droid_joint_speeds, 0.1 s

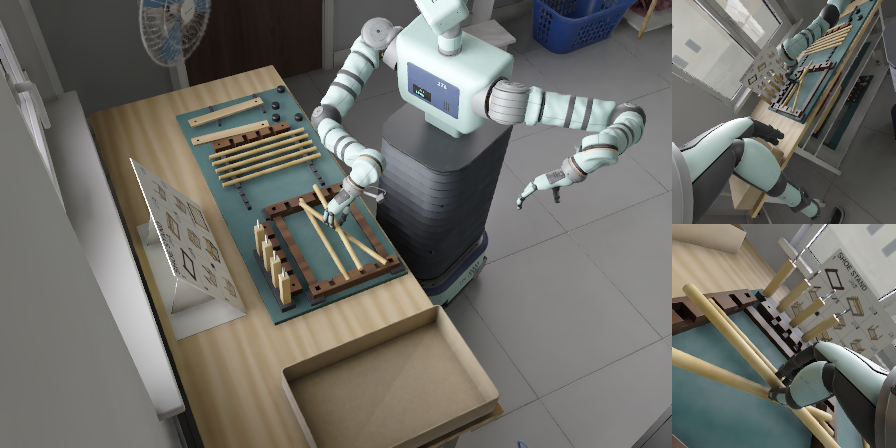R joints 74 11 -50 81 67 -132 130, 567 35 79, 0 -1 -100, 94 -35 0, 9, tips 12 31 105, 18 53 107, 2 52 108. L joints 123 144 -94 118 155 -95 -10, 299 464 281, 0 0 -100, -76 64 0, 81, tips 13 10 103, 18 -89 104, 3 -90 105. Torso joints 187. Base. Camera 1461 819 1489, -48 -43 -76, -67 74 1

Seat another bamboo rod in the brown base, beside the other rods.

[0.25, 0.20, -0.03, -0.50, -0.27, 0.87, -0.80, 1.00, 0.004, -0.017, 0.009, 0.000, 0.000, 0.000, 0.000, 0.000, 0.000, 0.00, -0.01, 0.01, -0.01, 0.00, 0.00, 0.01, 0.00, 0.000, 0.000, 0.000, 0.000, 0.000, 0.000, 0.000, 0.000, 0.000, -0.003, 0.000, 0.000, 0.00]
